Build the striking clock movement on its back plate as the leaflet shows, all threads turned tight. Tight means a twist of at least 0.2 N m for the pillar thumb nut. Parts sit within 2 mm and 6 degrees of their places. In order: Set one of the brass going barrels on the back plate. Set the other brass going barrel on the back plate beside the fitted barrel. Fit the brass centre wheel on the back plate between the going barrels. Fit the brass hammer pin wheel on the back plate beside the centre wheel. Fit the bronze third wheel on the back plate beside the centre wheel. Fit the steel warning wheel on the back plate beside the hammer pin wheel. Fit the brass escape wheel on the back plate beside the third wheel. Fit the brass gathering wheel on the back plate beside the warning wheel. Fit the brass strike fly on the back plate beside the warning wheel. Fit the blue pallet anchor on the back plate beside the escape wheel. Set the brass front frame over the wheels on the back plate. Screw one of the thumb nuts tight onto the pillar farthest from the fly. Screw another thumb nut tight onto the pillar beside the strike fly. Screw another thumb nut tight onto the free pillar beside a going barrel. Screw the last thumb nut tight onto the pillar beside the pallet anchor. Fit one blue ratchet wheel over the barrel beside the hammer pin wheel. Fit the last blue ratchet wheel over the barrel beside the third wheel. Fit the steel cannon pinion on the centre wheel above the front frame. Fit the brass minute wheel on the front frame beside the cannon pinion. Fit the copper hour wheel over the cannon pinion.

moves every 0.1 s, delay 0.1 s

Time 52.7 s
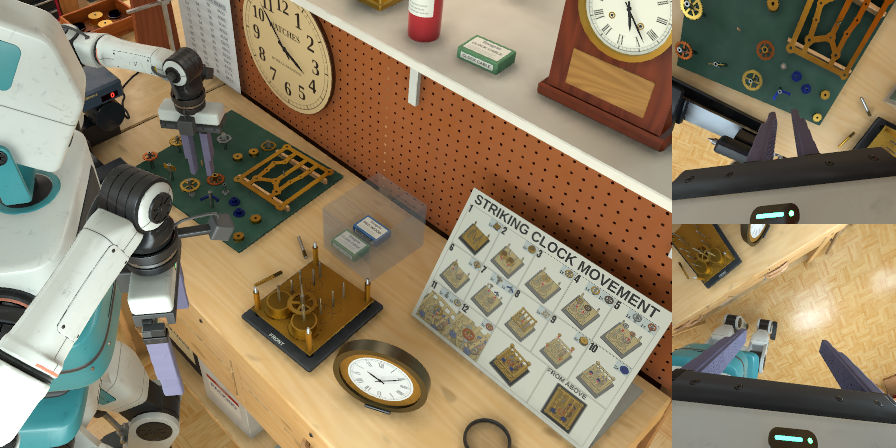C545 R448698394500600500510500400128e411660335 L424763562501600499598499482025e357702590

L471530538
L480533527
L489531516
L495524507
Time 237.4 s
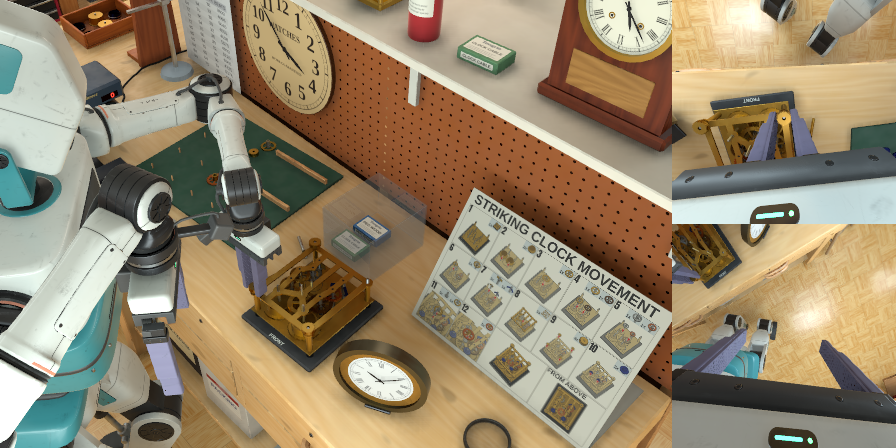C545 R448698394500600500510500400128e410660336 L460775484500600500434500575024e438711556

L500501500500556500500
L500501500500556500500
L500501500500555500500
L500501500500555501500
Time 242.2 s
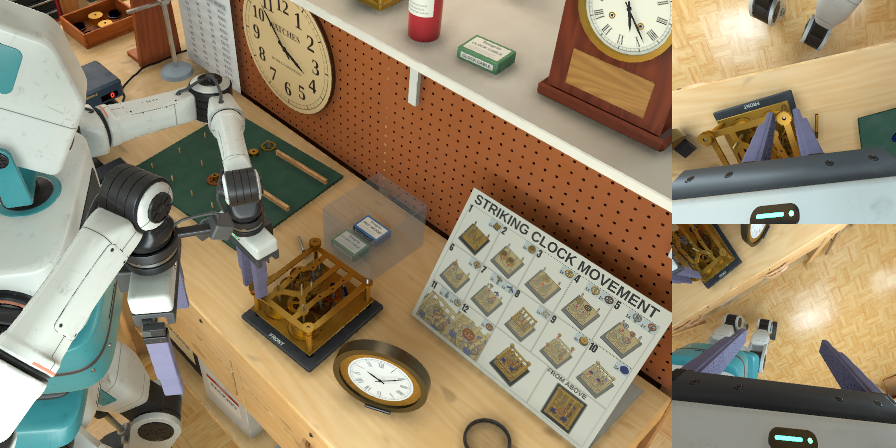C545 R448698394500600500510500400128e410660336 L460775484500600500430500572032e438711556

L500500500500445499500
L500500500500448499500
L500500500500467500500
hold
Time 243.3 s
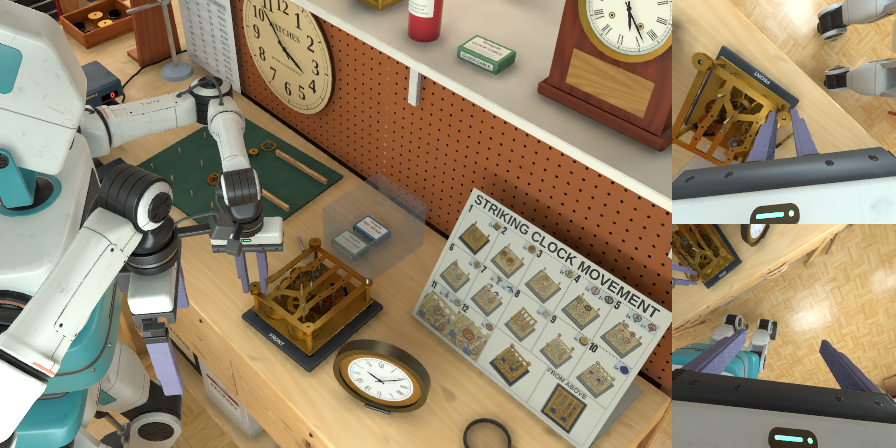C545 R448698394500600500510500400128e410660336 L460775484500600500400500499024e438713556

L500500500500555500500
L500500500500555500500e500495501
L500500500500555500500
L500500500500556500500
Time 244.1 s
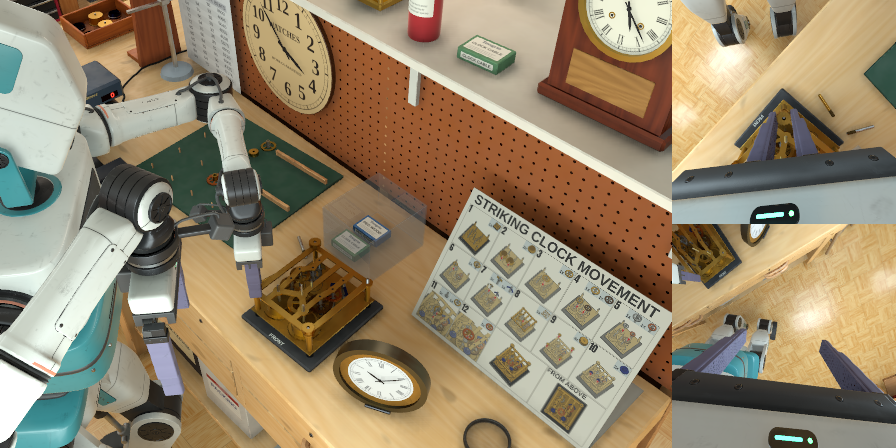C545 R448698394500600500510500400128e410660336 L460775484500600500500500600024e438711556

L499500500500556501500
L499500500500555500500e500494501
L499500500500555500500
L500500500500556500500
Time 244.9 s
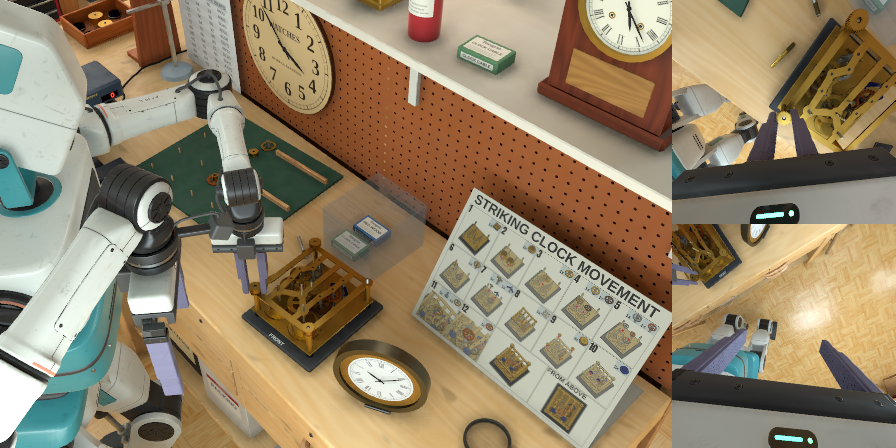C545 R448698394500600500510500400128e410660336 L460775484500600500600500490024e438709556

L500501500501556500500
L500501500500555500500
L500501500500555501500
L500501500500555501500
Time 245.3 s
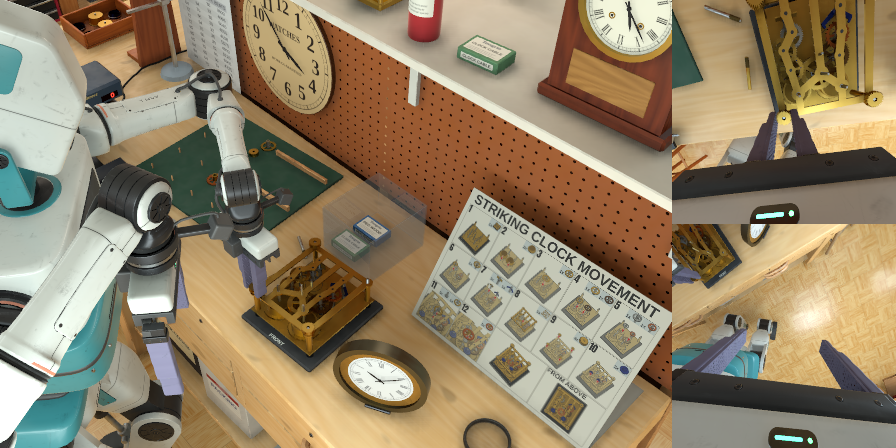C545 R448698394500600500510500400128e410660336 L460775484500600500560500420024e438709556

L500501500500555500500e500497500
L500501500500556500500
L500501500500556500500
L500501500500555500510
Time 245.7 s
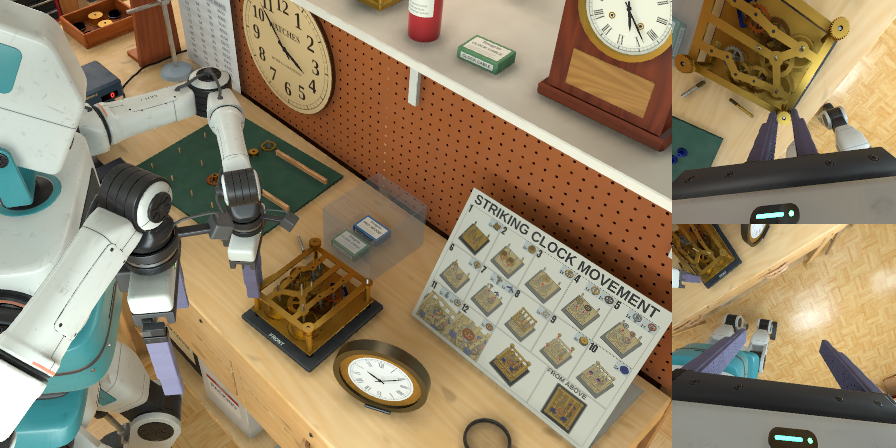C545 R448698394500600500510500400128e410660336 L460775484500600500481500402024e438708556

L500501500500555500508
L500501500500548500500
L500500500500510500500
L500499500500468500500
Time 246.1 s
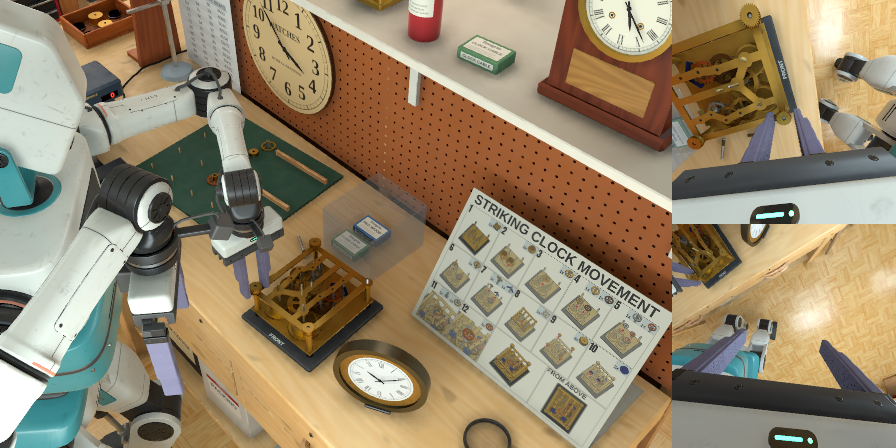C545 R448698394500600500510500400128e410660335 L460775484500600500417500444034e438708556

L500500500500448500500e501497498
L500500500500444500500
L501499500500444500500
L500500500500445500500
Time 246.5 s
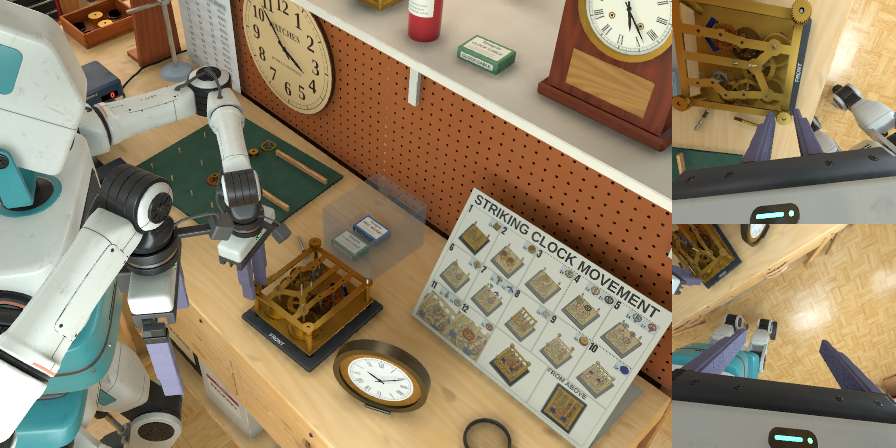C545 R448698394500600500510500400128e410660336 L460775484500600500465500406032e438707556

L500500500500445500500
L500500500500445500500
L500500500500444500500
L500500500500444500500
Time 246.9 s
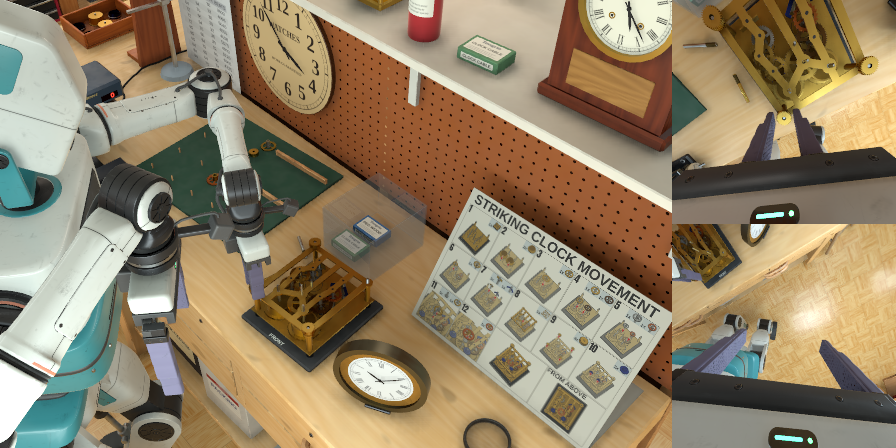C545 R448698394500600500510500400128e410660336 L460775484500600500546500411032e438708556

L500500500500445500500
L500500500500445500500
L500500500500445500500
L500500500500445500500e500498500
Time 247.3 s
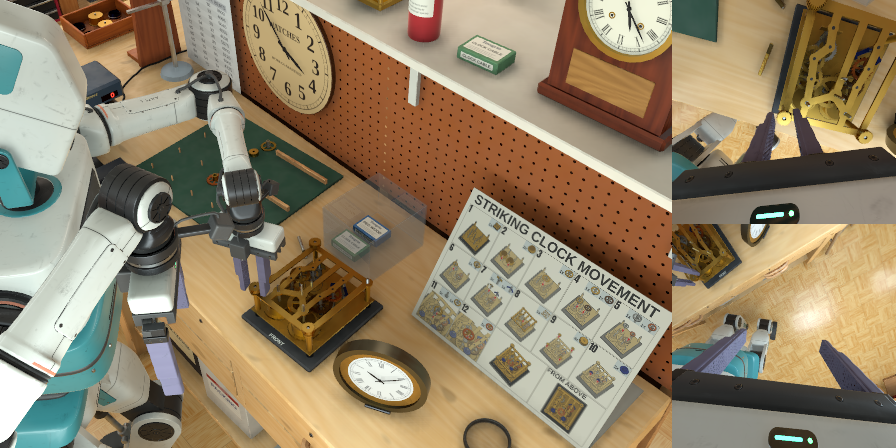C545 R448698394500600500510500400128e410660336 L460775484500600500597500474032e438710556

L500500500500444500500
L500500500500444499500
L500501500500445499500
L500500500500445500500
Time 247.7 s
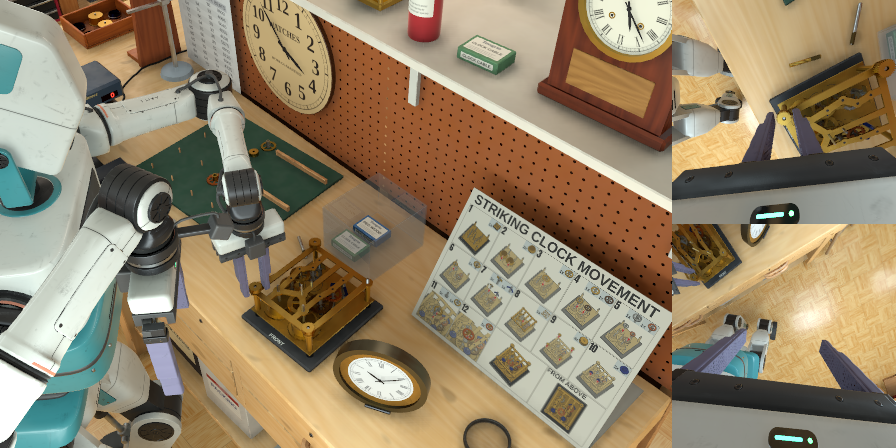C545 R448698394500600500510500400128e410660336 L460775484500600500584500555032e438710556

L500500500500445500500
L500500500500445500500
L500500500500445500500
L500500500500444500500
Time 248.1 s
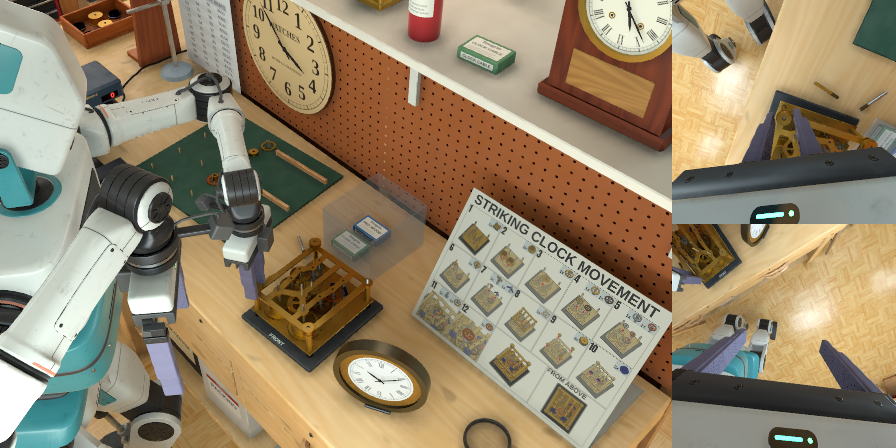C545 R448698394500600500510500400128e410660336 L460775484500600500517500599032e438711556

L500500500500444500500e500500500
L500500500500445500500
L500500500500445500500
L500500500500445500477
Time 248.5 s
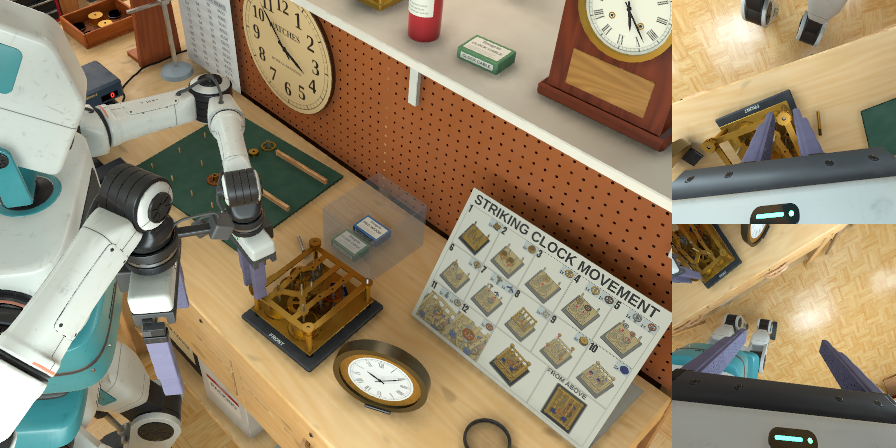C545 R448698394500600500510500400128e410660336 L460775484500600500438500578032e438712556

L500500500501444500500
L500500500501448500500
L500500500500468500500
L500500500500489500500
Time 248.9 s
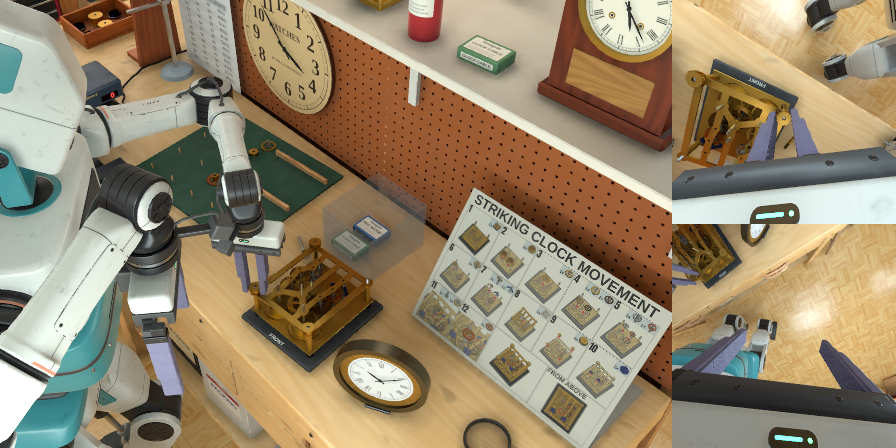C545 R448698394500600500510500400128e410660336 L460775484500600500400500509024e438713556

hold
L500500500500500500500
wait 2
L500500500500523500500e500496501
L500500500500546500500
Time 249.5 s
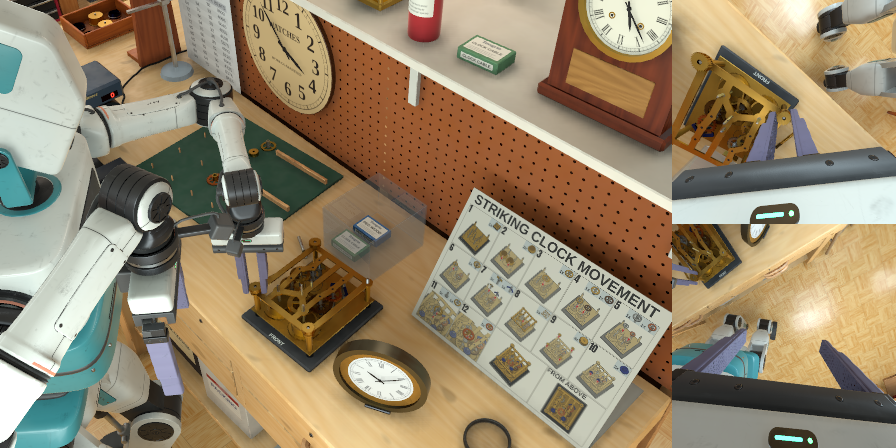C545 R448698394500600500510500400128e410660336 L460775484500600500400500499024e438713556

L500500500500555500500
L500500500500555500500
L500500500500556500500
L499500500500553501500
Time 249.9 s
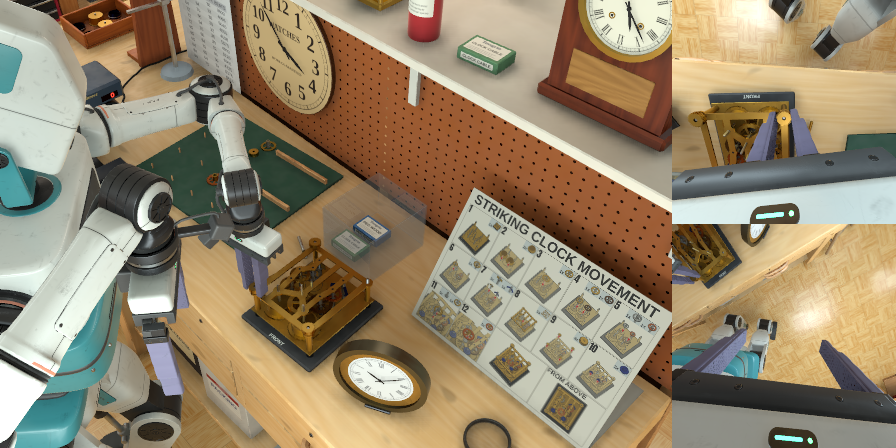C545 R448698394500600500510500400128e410660336 L460775484500600500426500567024e438712556

L499500500500540501500
L499500500500526500500
L499500500500520500500
L499500500500519500500
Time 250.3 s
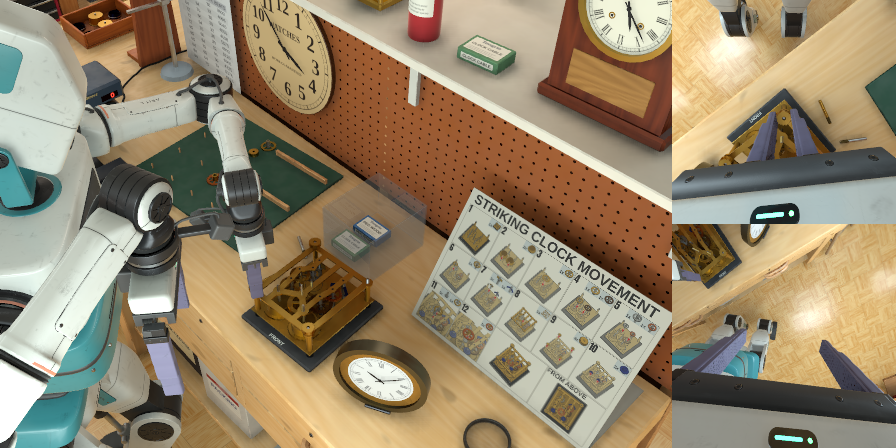C545 R448698394500600500510500400128e410660336 L460775484500600500478500598024e438712556

L499500500500518501500
L499500500500520501500
L499500500500533500500e500495501
L499500500500548500500
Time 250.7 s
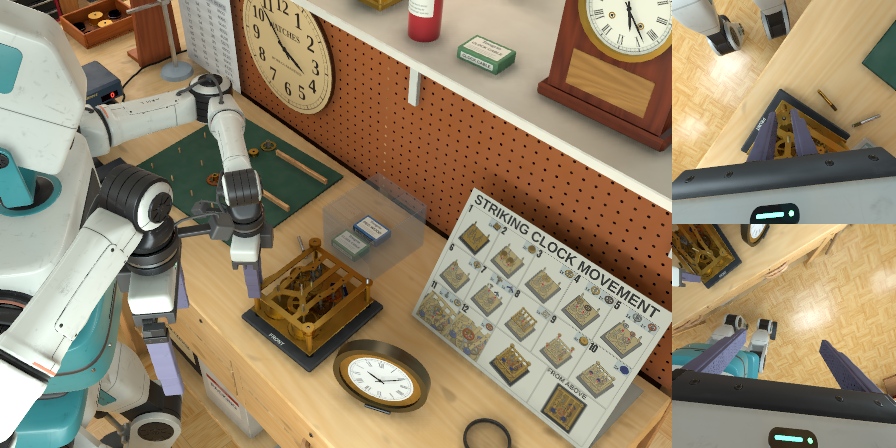C545 R448698394500600500510500400128e410660336 L460775484500600500507500600024e438711556

L499500500500554500500
L499500500500553500500
L499500500500540500500
L499500500501526500500
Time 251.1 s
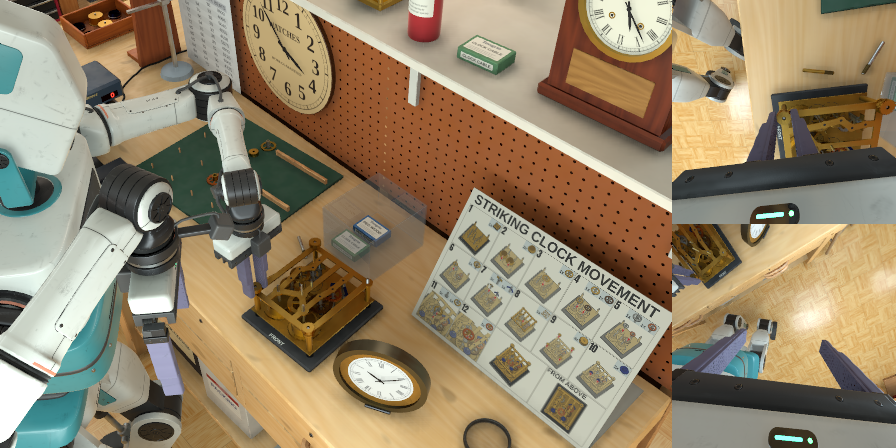C545 R448698394500600500510500400128e410660336 L460775484500600500573500568024e438710556

L499500500501520500500
L500500500500518500500
L500500500500518501500
L500500500500521501500
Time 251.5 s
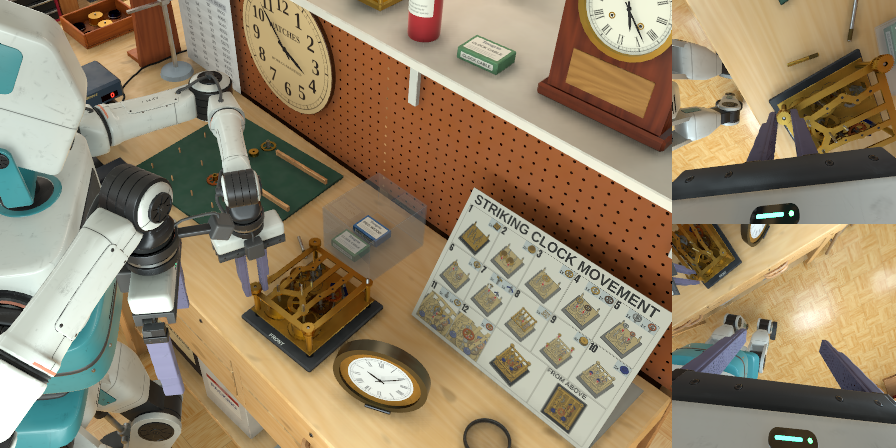C545 R448698394500600500510500400128e410660336 L460775484500600500592500539024e438710556

L500500500500534500500
L500500500500547500500
L500500500500553500500
L500500500500555500500e500496500
